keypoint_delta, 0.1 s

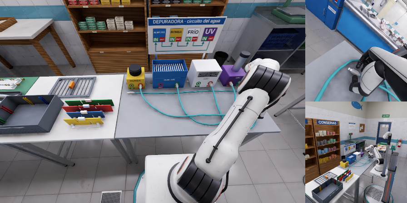R 621 678 437, 0 100 -1, 16 -1 -99, 16, tips 24 40 154, 24 93 157, 9 62 105, -14 57 94, -30 55 85. Base. Head -2 52. Camera 688, 0 79 62, 100 0 0

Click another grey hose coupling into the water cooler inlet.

R500508500501499495500499504t500500500i500500500m500500500r500500500l500501499 B500500500 E500500
